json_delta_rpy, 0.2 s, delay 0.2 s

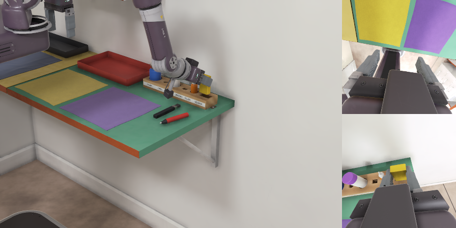R 556 -441 99, 85 -2 -52, -2 -100 0, 35. L 285 -37 253, 0 0 -100, 0 -100 0, 94. Base. Camera -727 -1430 767, 67 59 -44, 66 -75 0

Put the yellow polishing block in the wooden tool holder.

{"right": {"grip": 0.27}, "left": {"position": {"x": -0.4, "y": 0.4, "z": 0.1}}}
